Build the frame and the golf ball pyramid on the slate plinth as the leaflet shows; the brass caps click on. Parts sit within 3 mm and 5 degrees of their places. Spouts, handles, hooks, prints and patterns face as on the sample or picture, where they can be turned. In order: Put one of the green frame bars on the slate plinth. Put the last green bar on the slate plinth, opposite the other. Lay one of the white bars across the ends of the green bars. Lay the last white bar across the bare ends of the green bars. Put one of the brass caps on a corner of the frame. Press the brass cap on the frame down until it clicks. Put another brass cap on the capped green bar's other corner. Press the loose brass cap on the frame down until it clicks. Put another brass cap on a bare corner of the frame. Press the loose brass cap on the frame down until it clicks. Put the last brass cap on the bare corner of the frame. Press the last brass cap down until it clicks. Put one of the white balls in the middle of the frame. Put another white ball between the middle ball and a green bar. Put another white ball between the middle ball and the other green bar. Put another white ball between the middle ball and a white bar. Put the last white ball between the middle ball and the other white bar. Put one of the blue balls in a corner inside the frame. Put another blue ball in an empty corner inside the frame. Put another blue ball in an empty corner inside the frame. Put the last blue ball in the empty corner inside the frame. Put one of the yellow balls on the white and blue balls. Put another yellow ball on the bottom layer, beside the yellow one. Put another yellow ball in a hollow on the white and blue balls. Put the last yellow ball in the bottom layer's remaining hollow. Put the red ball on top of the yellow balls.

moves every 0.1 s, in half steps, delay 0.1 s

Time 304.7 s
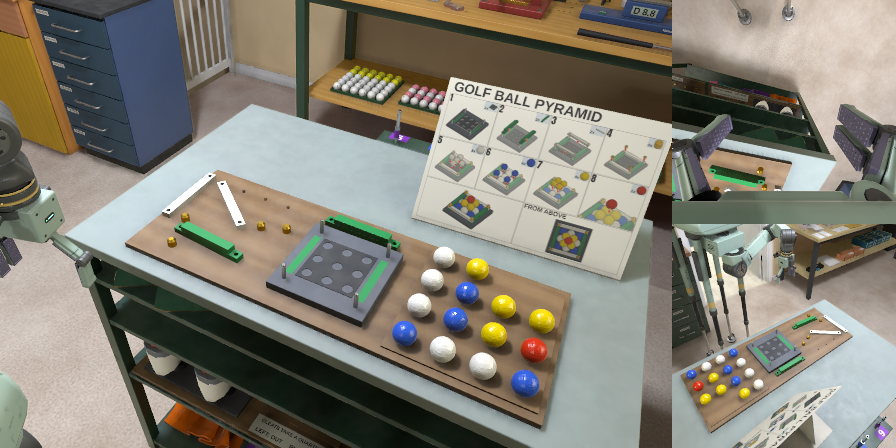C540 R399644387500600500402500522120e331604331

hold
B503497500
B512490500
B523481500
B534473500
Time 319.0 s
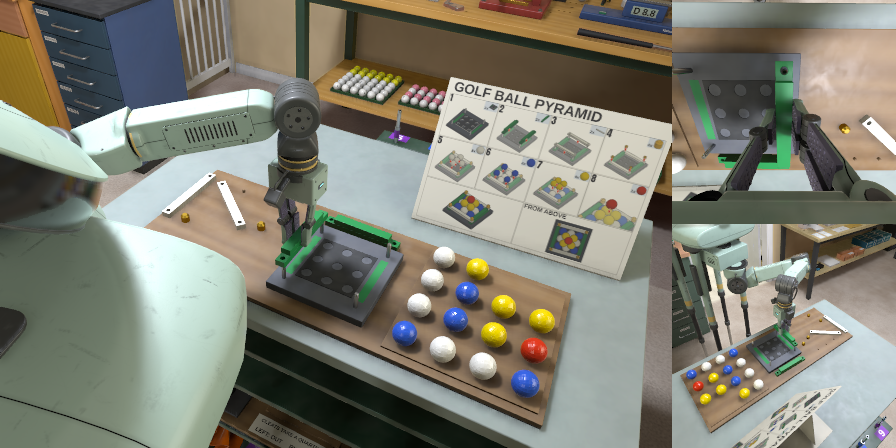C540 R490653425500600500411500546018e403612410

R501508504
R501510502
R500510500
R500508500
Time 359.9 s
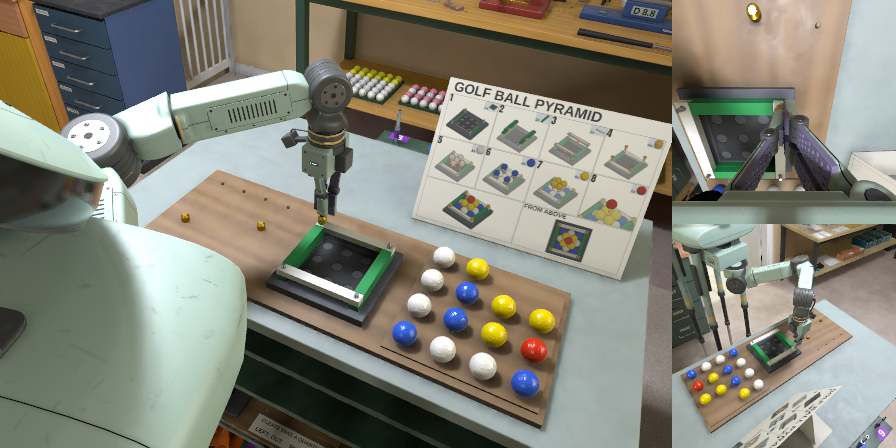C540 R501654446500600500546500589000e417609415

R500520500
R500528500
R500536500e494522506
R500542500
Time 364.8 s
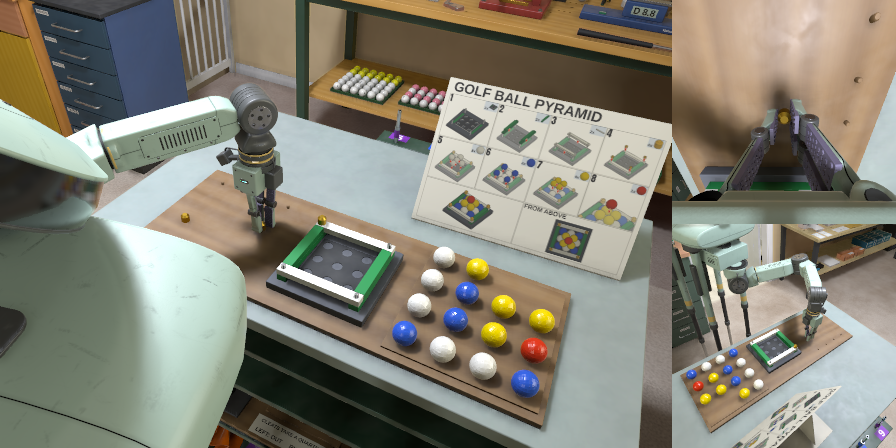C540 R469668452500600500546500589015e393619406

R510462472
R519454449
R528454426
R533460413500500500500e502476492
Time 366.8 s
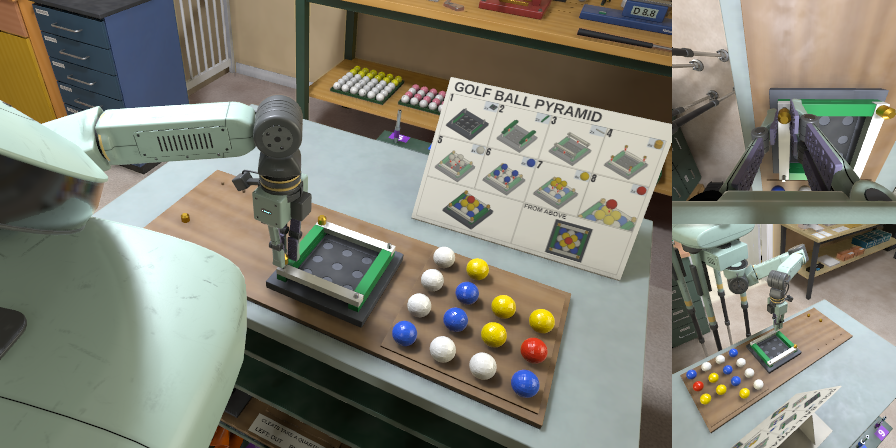C540 R484655413500600500546500589014e395606402

R500514500e499512506
R500508500
hold
hold
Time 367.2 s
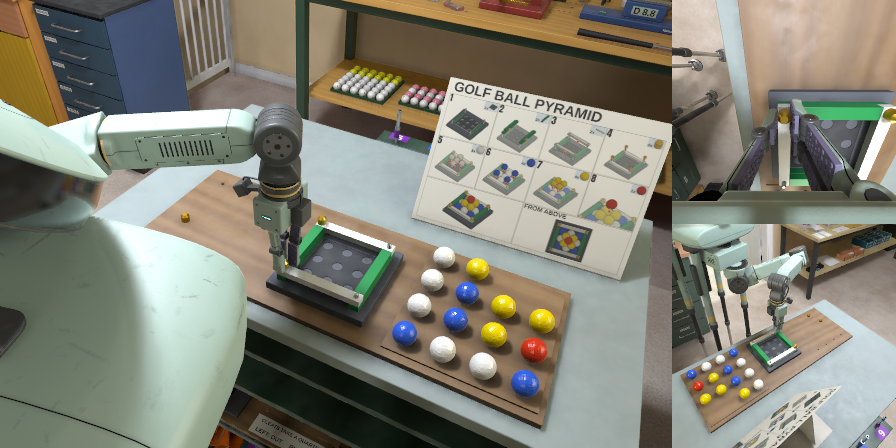C540 R484658413500600500546500589014e395608403

R500502500500500500510
R500502500500500500507
hold
hold
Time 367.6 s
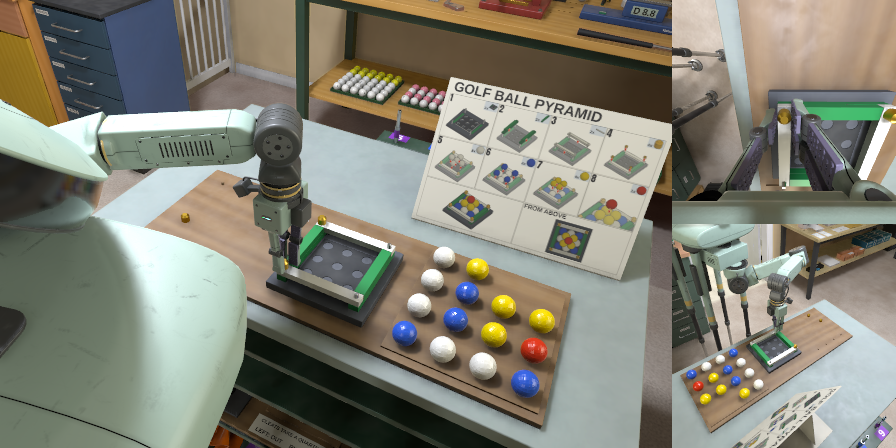C540 R484658413500600500546500589021e395608403

R500496500
R500488500
R502482503
R504482509
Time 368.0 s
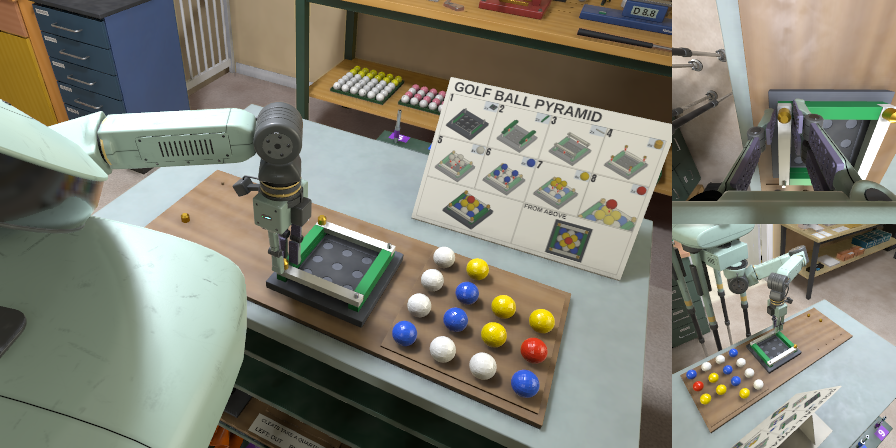C540 R484657413500600500546500589022e395607403

R504488509
R503494505
R501498502
hold
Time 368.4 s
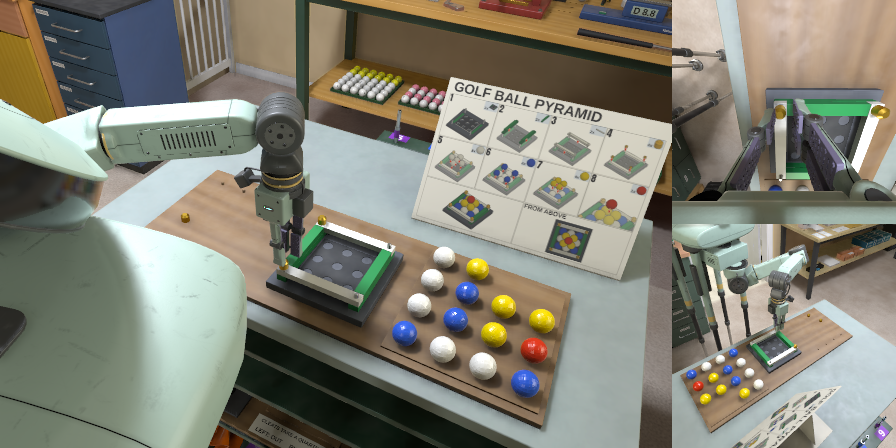C540 R484654415500600500546500589022e396606403

R500500500500500500478
hold
hold
hold
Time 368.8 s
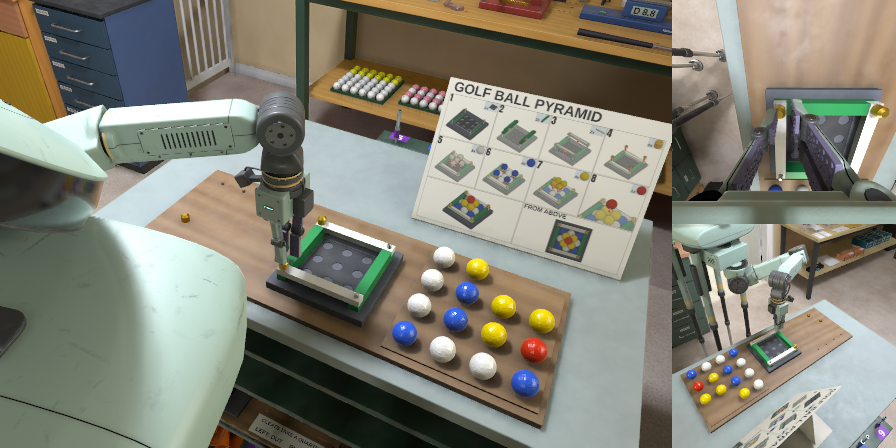C540 R484654415500600500546500589012e396606403

hold
hold
R500504500
R500512500
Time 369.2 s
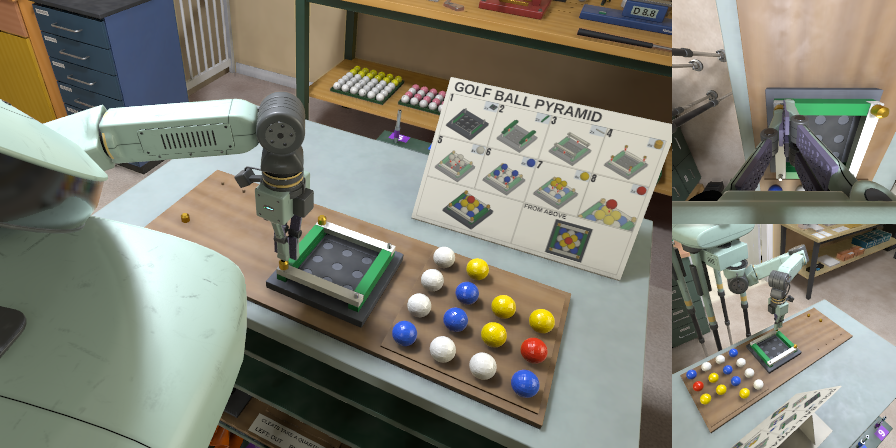C540 R484654415500600500546500589000e396606403

R500518500
R499520498
R499528498
R497534499
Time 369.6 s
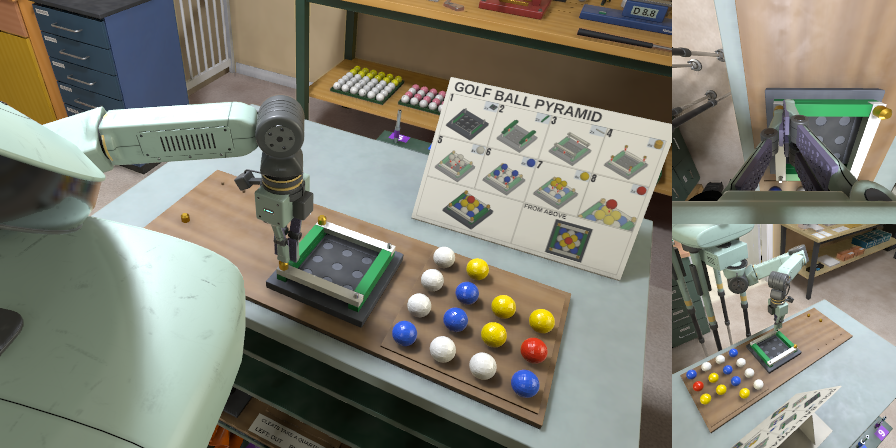C540 R484655415500600501546499589000e396606403

R499536498
hold
hold
R499526498
R499516498
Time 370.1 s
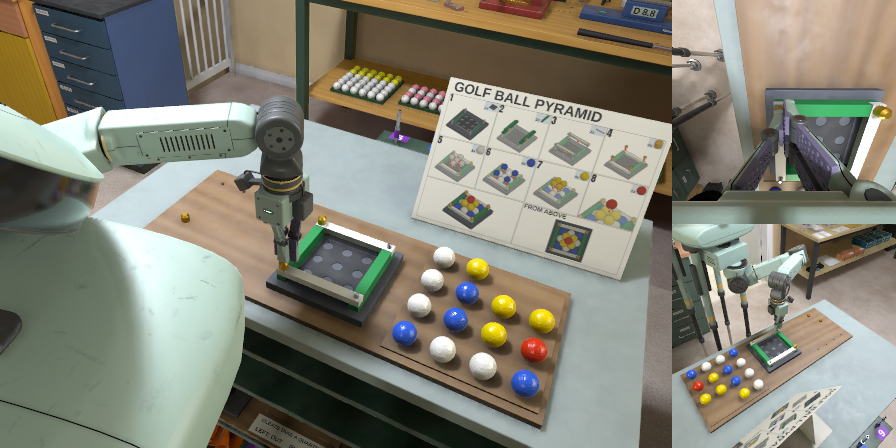C540 R484655415500600501546499589000e396606403

R499506498
R497496499
R496486501
R489478505500500500533
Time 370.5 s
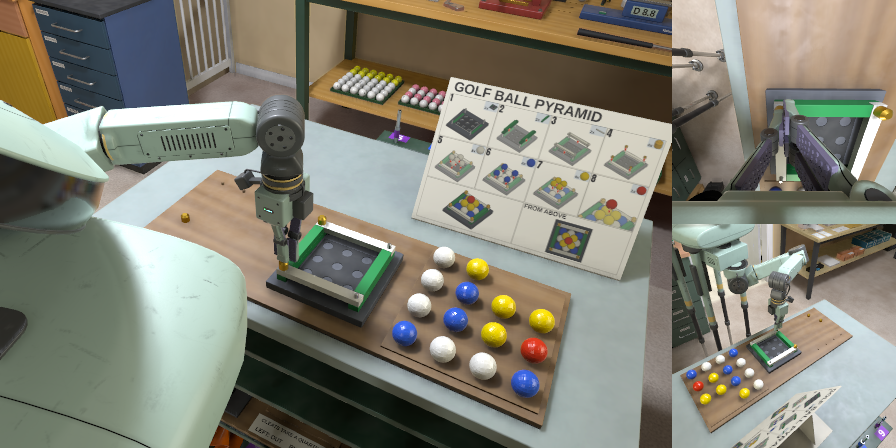C540 R484655415500600500546500589000e396606403

R468478514e477506487
R443482523500502500500e458518477
R422490530500504500500
R411496535500508500500
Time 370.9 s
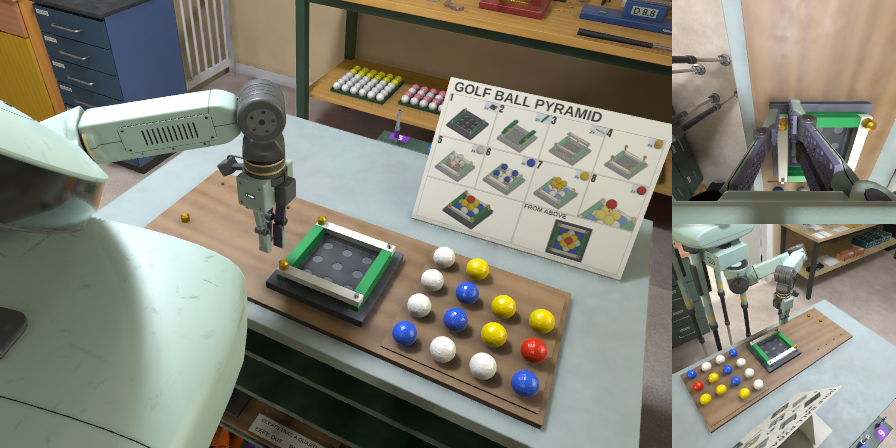C540 R475650418500600500547500588016e391607400

R407502538500508500500e440516449
R406506539501508502500e446498440
R406508539501506502500
R406510539500506500500e457506447
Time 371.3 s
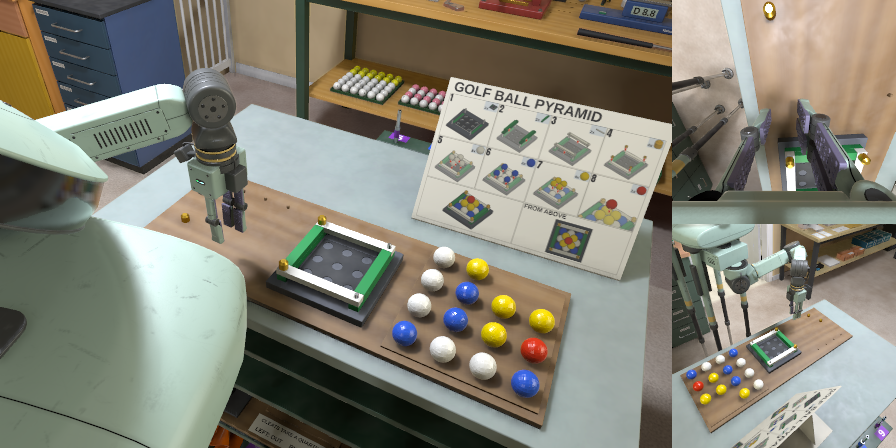C540 R455651427500600500552499585033e378610389

R407514538498508501500e463500448
R407518538501508502500e467508454
R418524533501506502500
R434528527
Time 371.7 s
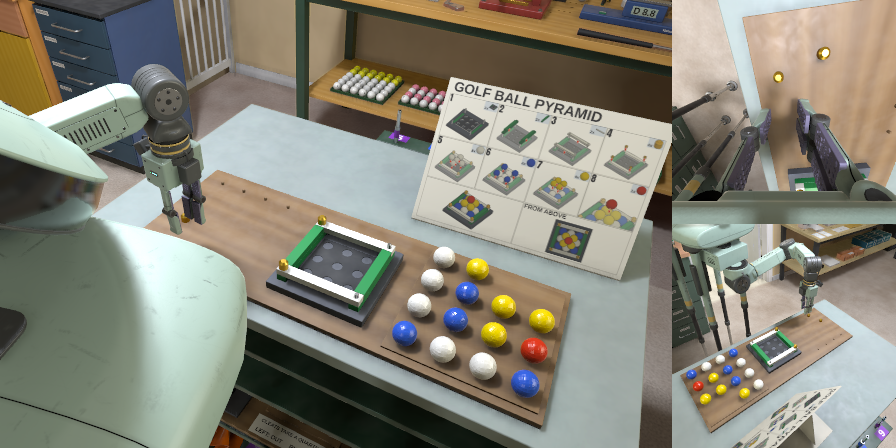C540 R435654435501600500556500583033e369612378

R461526517
R483520507
R495512503
R498506501
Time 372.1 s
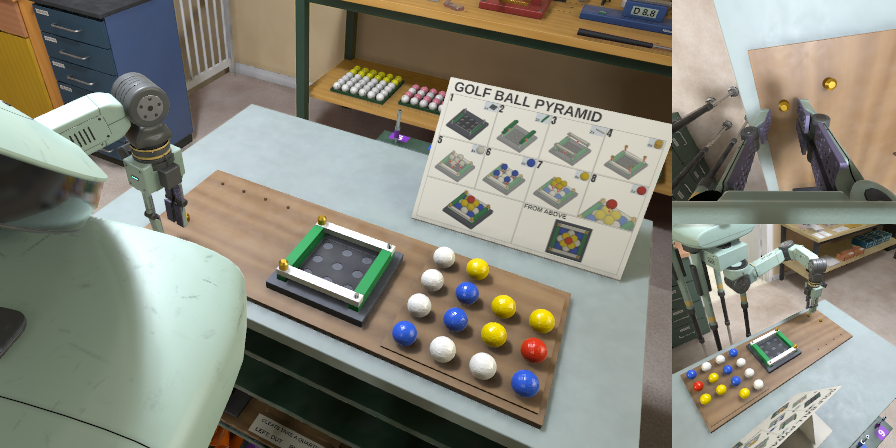C540 R428659438500600500557500582033e366616375

hold
hold
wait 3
R500508500
R502518499
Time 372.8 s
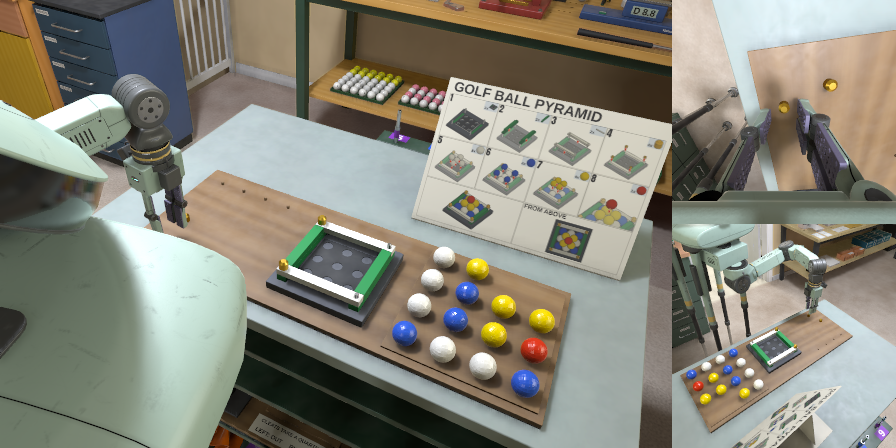C540 R428660438500600500557500582033e366617374

R503532501
R501538502
R500534500
R500524500
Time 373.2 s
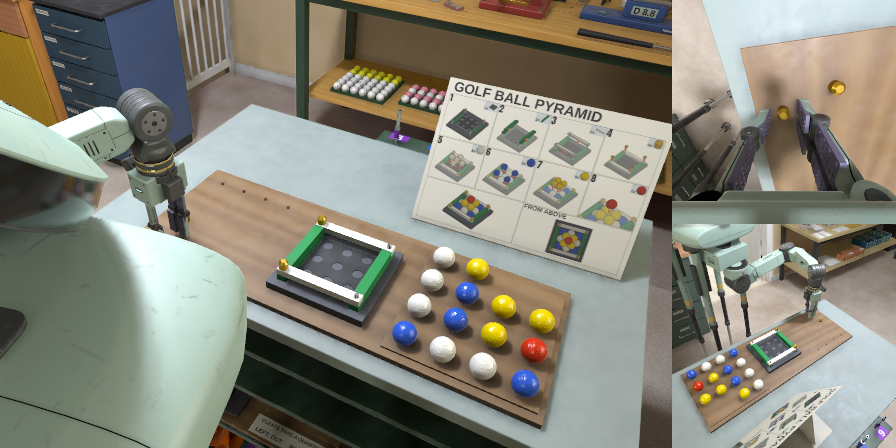C540 R428666438500600500557500582033e365619375

hold
R500504500
hold
R500500500500500500467
hold
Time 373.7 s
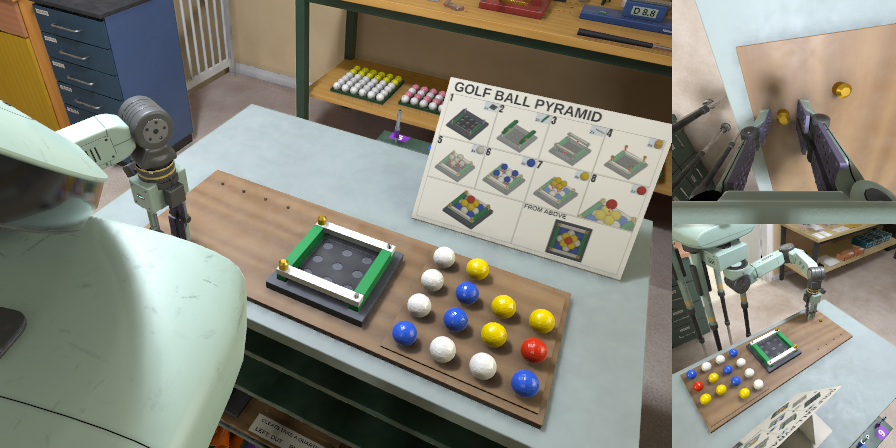C540 R428669438500600500557500582033e365621375

hold
hold
hold
hold
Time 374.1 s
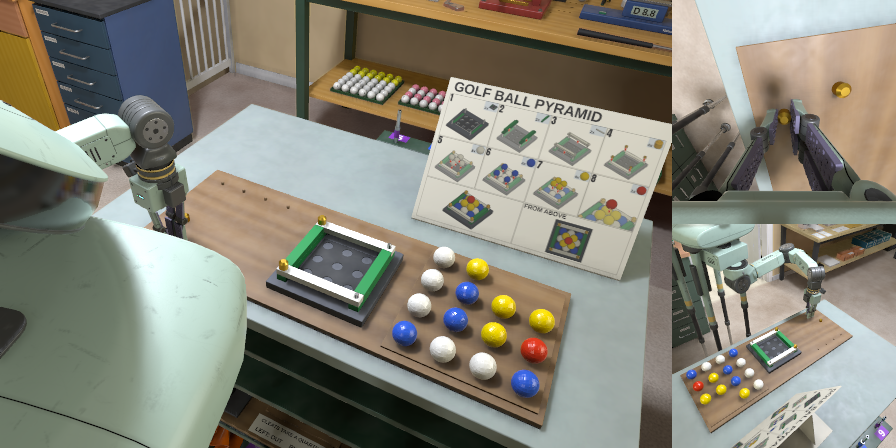C540 R428669438500600500557500582016e365621375

hold
hold
hold
hold
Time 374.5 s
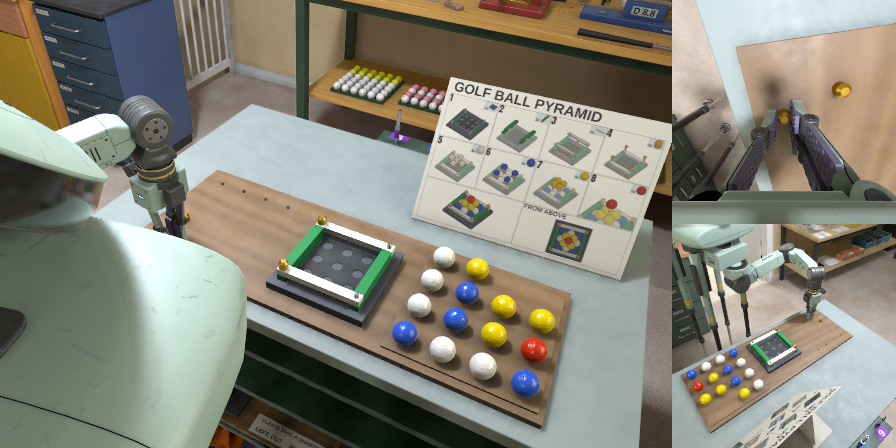C540 R428669438500600500557500582015e365621375

R502494499
R503484498
R516472492
R538462482
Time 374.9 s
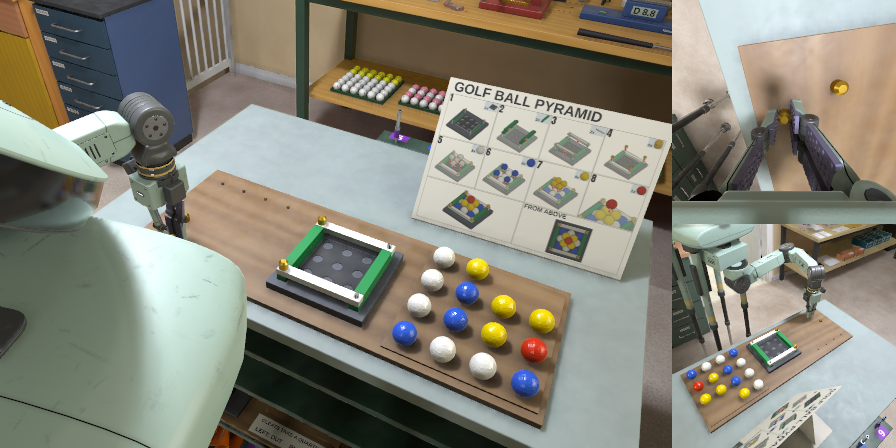C540 R429666437500600500557500582015e365620375

R562458471500502500500
R579462464
R590468459500502500500e535470539
R594476457499502498500
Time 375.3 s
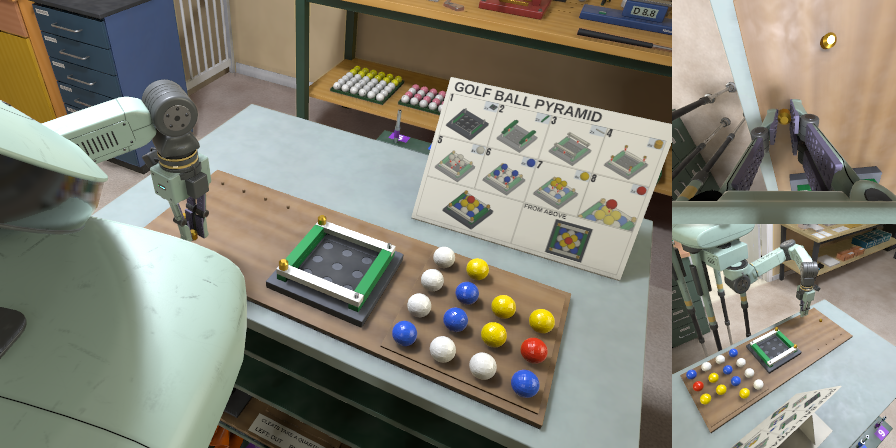C540 R443658431499600501558500582015e369613379

R594480454499504498500
R595482456
R595484456
R594486457499502498500
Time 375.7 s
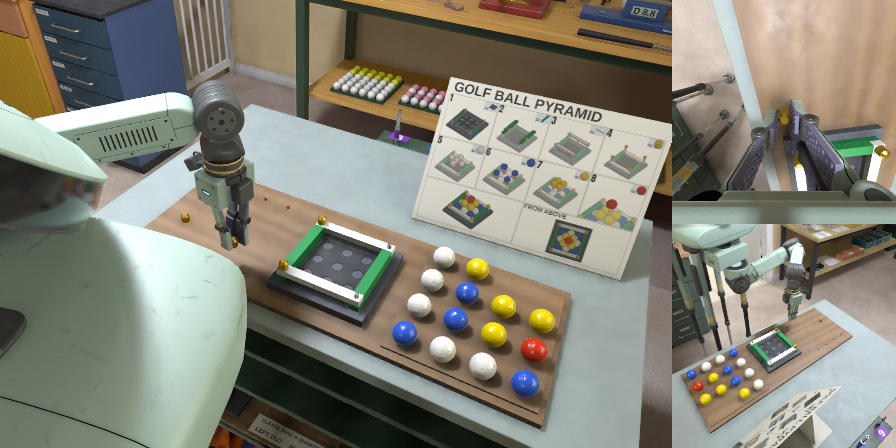C540 R463654421499600501559500581015e379606388

R592488458499504498500e564480549
R595490456e571504563
R595492456499502498500e579502561
R594492457500502500500e583484546
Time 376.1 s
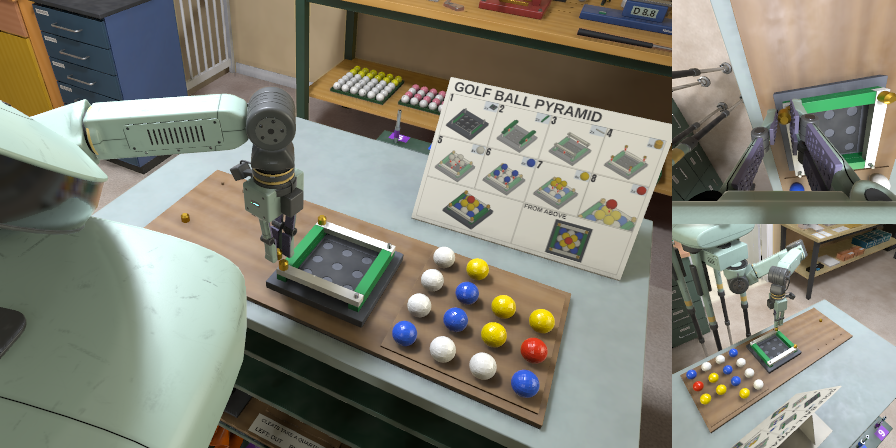C540 R484651412500600500561500579015e393602399

R594494457500502500500e589492547
R597498455499504498500e595508550
R590506459e590504538
R580514461e580494523
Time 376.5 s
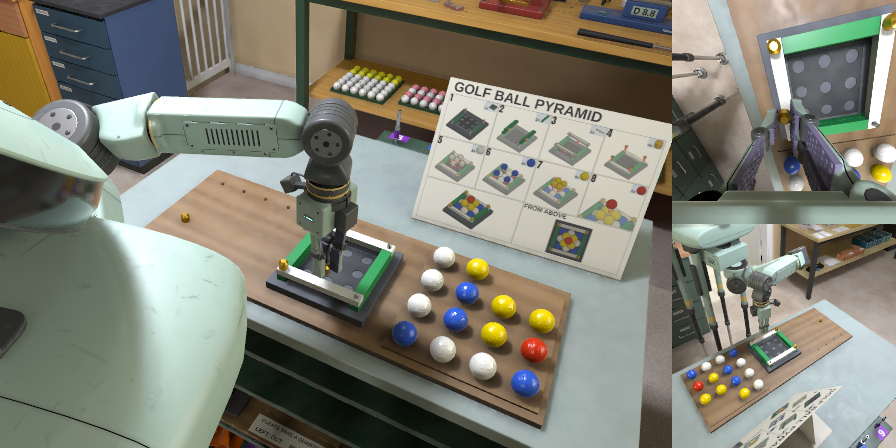C540 R504650402499600500563501578015e412601409

R559516473e559494513
R532518486
R511516495
R503508498
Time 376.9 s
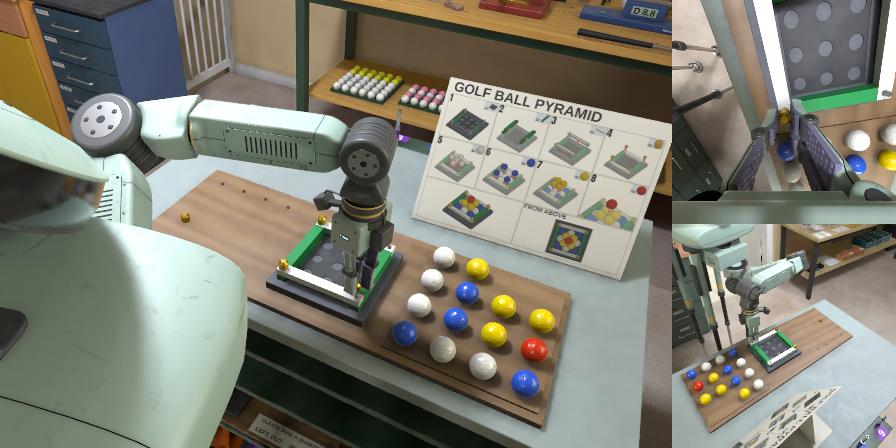C540 R515654397500600500562501578015e426600413

R502502499
hold
hold
R498500501
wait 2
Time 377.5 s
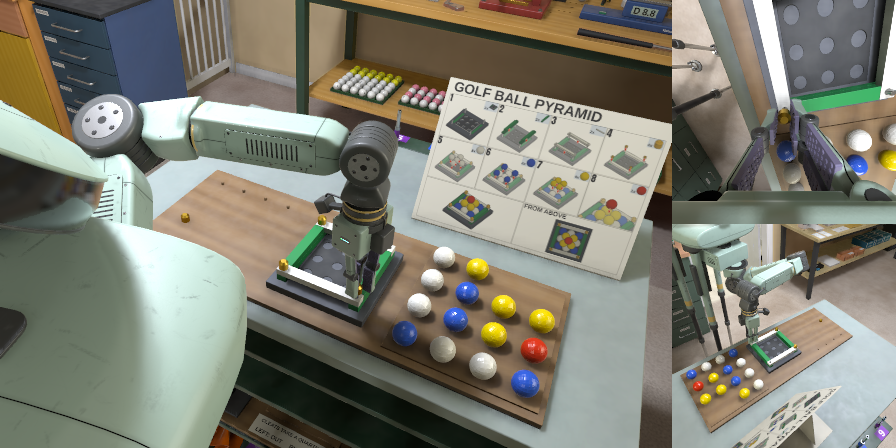C540 R515655397500600500562500578015e426600413

hold
R500506500
R501512502
R501516502
R500514500
